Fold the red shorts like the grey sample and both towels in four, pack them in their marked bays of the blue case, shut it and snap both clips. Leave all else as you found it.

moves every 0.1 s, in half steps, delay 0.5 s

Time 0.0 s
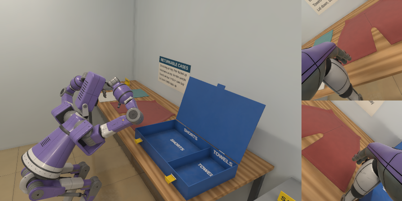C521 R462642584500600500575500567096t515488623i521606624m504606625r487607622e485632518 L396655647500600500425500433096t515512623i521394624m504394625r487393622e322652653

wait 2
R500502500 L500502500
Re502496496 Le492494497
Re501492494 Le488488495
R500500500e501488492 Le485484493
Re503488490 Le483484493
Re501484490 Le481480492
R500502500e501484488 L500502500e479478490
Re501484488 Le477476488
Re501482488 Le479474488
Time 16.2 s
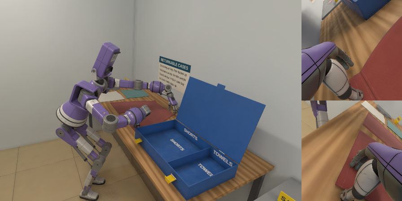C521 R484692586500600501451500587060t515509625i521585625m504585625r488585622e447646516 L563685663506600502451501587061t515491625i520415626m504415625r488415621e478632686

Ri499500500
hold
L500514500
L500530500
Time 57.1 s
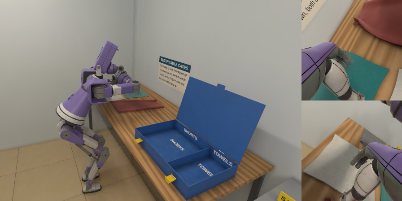C521 R406666724491600505453492588073t515503625i521590625m504591625r487591622e474625647 L445666773491599505401490513073t515497624i521409626m504409625r487408622e353624765

R598502470498530498500m500499500e520492430 L548502470498494494500
R598502472500530498500t500499500i500501500m500499500r500499500e515496435 L550500472500492494500m500502500r500502500
R594502474500530500500e511500439 L550502472500492496500t500496500m500501500
R594502476500530500500m501500500r500498500e507500445 L550504472498494496500t500491500i500503500m500502500r500502500
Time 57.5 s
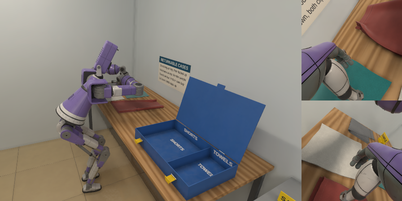C521 R425666716493599507471491595066t515508625i521587625m504589625r487590622e483626631 L453666768493600503401493508065t515491624i521411626m504411625r487410622e359625766

R597502480500530498500t500505500i500497500m500499500 L552504472498494494500t500499500i500499500m500501500
R597504482500530498500t500501500i500498500 L554504471498492494500t500496500i500503500m500503500
R595504484500530500500t500504500i500497500m500498500r500499500 L554502471500492496500t500504500i500501500m500501500r500501500
R597504486500530500500t500499500i500499500r500499500 L556502471500494496500t500502500m500501500r500501500
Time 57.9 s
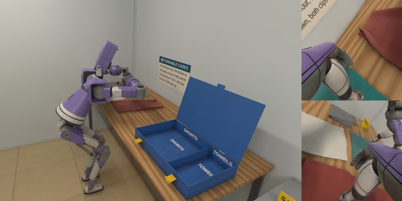C521 R445666709494599508493491599067t515506624i521588625m504588625r488589622e488625616 L463666762497600502400497503067t515494624i521412626m504412625r487411622e366626766

R594506490500530500500e500496480 L558504471500494494500i500501500
R592506492500530498500t499500500r500498500 L558506471498492494500m500501500r500502500
R594504494500530498500t500501500m500499500 L558506471498492494500i500501500e551500488
R592504494500530500500t500502500i500498500m500498500r500498500 L558504471500494494500t500499500i500501500m500502500r500502500
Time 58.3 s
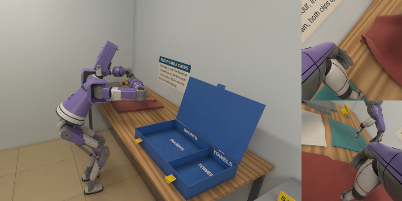C521 R465667705497600509515491599063t515509624i521586625m504587625r488587622e489626605 L474667756501600500400501498062t515490624i521412626m504414625r487413622e376627766

R590508498500528500500t500504500i500497500m500499500 L560506473500494496500t500496500m500501500
R595512502500526500500t500502500i500498500m500498500r500498500 L564512471498494498500t500491500i500503500m500502500r500502500
R595518504500524500500t500503500i500498500e500504520 L566518472498492498500t500499500i500500499m500501500
R595522506500524500500t500508500i500496500m500497500r500498500e498506526 L568522472498492496500t500495500i500504500m500503500r500502500
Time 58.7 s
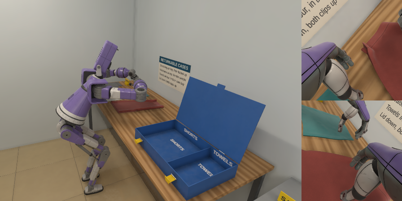C521 R486668702499600510536491593062t515508624i521585625m504586625r488586622e489626600 L486668749504600499400504493062t515491624i521414626m504415625r487414622e387628764

R593528510500524500500t500501500i500499500m499500500e497512534 L572528472498494496500t500502500i500502500m500502500
R591532512500524502500t500505500i500497500m500498500r500498500e496516543 L572532474498494498500t500501500i500503500m500502500r500502500
R594536514500524502500t500497500i500501500m500498500e495514555 L574536474498492498500t500501500
R590534517500524500500t500498500i500499500 L572534474498492498500m500501500
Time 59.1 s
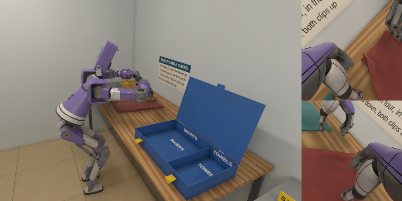C521 R506670702500600510554492583057t515511624i521583625m504584625r488584622e489627601 L499670743506600498401506488057t515488624i521416626m504416625r487416622e399629760

R555520511500516498500i500501500 L545522484
hold
hold
R498500500
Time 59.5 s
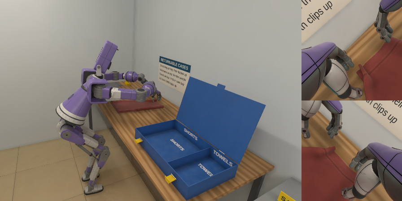C521 R526675704500600509568493573052t515515625i521580625m504583625r488582622e488629609 L514675737507600496402506483052t515486624i521419625m504419625r487418622e413632752

L502502500
R504510504498498504500 L510510495498502502500
R507518507497498506500 L517516489496502504500
R507522507497498508500 L517520489495502506500
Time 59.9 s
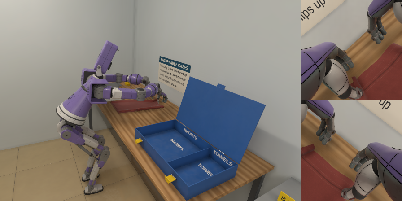C521 R538680706500600509576494564052t515513625i521580625m504581625r488581622e487631617 L524680734508600495402506480052t515487624i521420625m504419625r487419622e422634744

R504522506497498508500 L515522491495502508500
R502524504497498506500 L510524495497502506500
R500526502498498504500 L504524496498502504500
R500526500 L502526500
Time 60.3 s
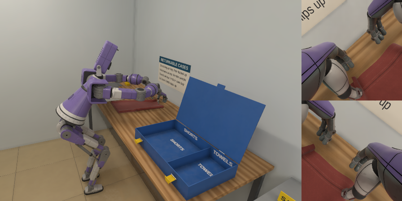C521 R538680706500600509576495565052t515513625i521581625m504581625r488581622e487631618 L525681733507600495402506480052t515487624i521420625m504419625r487419622e423634743

R500526500 L500526500
R502516500 L500516500
L500506500
R500500500
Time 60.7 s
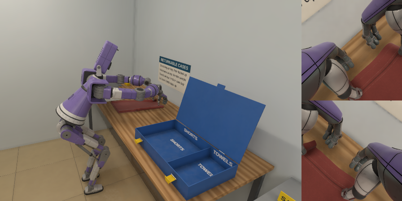C521 R539685707494600506575501566052t515513625i521581625m504581625r488581622e485634624 L528685731502600491402500481052t515487624i521420625m504419625r487419622e428636738

hold
hold
R500502500 L500502500
R500504500 L500506500
